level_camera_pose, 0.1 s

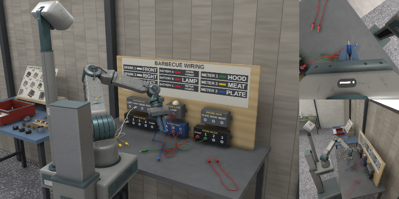R 64 599 1560, 22 85 -48, -90 -1 -44, 12. Camera 773, 0 27 96, 100 2 0
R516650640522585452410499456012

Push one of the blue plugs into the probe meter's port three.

R526643641535585461427499431000
